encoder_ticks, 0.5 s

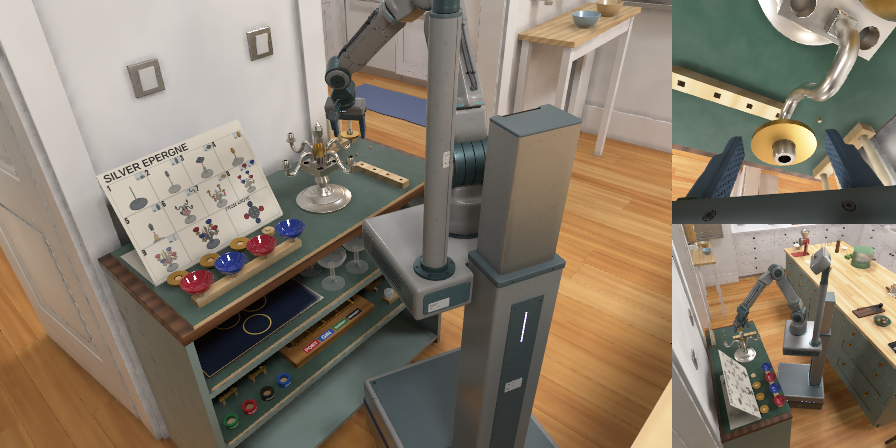R joints 11 23 39 118 -49 43 96, 522 108 187, 29 -19 -94, 58 81 1, 72. Torso joints 548. Base. Camera -857 610 839, 79 -25 -55, -34 -94 -7
2178,2309,2486,3392,1487,2537,3141,72,548,0,0,2048

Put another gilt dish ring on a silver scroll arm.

2164,2237,2544,3360,1584,2614,3076,72,548,0,0,2048
